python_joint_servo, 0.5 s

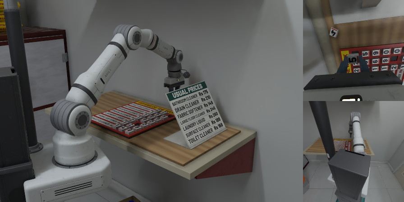R joints -27 47 70 0 63 98, 655 298 986, 0 0 -100, -94 -33 0, 33. Torso joints 527. Base. Camera -151 -1084 1501, 42 85 -31, 90 -44 -1
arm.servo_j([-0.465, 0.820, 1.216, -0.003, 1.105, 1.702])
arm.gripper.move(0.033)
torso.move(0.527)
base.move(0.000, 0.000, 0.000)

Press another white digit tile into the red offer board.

arm.servo_j([-0.498, 0.893, 1.249, -0.001, 0.997, 1.733])
arm.gripper.move(0.024)
